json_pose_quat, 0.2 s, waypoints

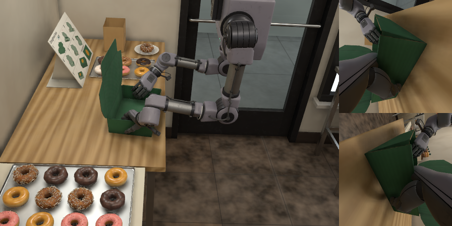R 430 -168 864, 65 -6 -76, 12 99 3, 3, tips 15 39 122, 21 57 124, 5 58 124, -12 61 121, -30 57 109. L 463 130 864, 64 -5 -76, 8 100 0, 3, tips 15 -39 123, 21 -57 125, 5 -58 125, -12 -59 121, -31 -59 109. Base. Camera 343 1507 1922, -4 -82 -57, -100 1 5
{"right": {"position": [0.430, -0.168, 0.864], "rotation": [0.347, 0.062, 0.936, -0.009], "gripper": 0.003, "thumb": [0.015, 0.039, 0.122], "index": [0.021, 0.057, 0.124], "middle": [0.005, 0.058, 0.124], "ring": [-0.012, 0.061, 0.121], "little": [-0.030, 0.057, 0.109]}, "left": {"position": [0.463, 0.130, 0.864], "rotation": [0.343, 0.038, 0.938, -0.014], "gripper": 0.003, "thumb": [0.015, -0.039, 0.123], "index": [0.021, -0.057, 0.125], "middle": [0.005, -0.058, 0.125], "ring": [-0.012, -0.059, 0.121], "little": [-0.031, -0.059, 0.109]}, "base": [0.000, 0.000, 0.000]}

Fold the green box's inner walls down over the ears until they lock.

{"right": {"position": [0.429, -0.168, 0.853], "rotation": [0.359, 0.061, 0.931, -0.024], "gripper": 0.000, "thumb": [0.016, 0.044, 0.120], "index": [0.022, 0.056, 0.124], "middle": [0.005, 0.056, 0.124], "ring": [-0.012, 0.060, 0.121], "little": [-0.030, 0.056, 0.109]}, "left": {"position": [0.462, 0.131, 0.863], "rotation": [0.346, 0.038, 0.937, -0.015], "gripper": 0.000, "thumb": [0.016, -0.044, 0.121], "index": [0.021, -0.053, 0.123], "middle": [0.005, -0.056, 0.124], "ring": [-0.012, -0.060, 0.121], "little": [-0.030, -0.059, 0.109]}}
